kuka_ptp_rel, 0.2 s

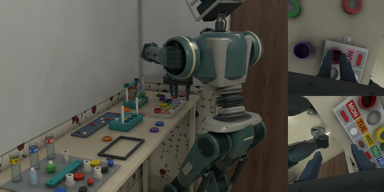R joints 99 12 -107 124 -91 73 10, 269 1 102, -1 0 -100, 98 19 -1, 64. L joints 89 -12 -112 56 -82 57 10, 510 -152 52, 14 -22 -97, -85 -53 0, 17. Torso joints 384. Base. Camera -983 1131 557, 79 -56 -26, -58 -81 -1

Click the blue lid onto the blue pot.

R: PTP_REL {A1 0.55, A2 -4.40, A3 1.91, A4 -2.89, A5 2.45, A6 1.73, A7 8.10}
L: PTP_REL {A1 2.50, A2 2.43, A3 0.83, A4 4.03, A5 0.37, A6 0.90, A7 1.21}
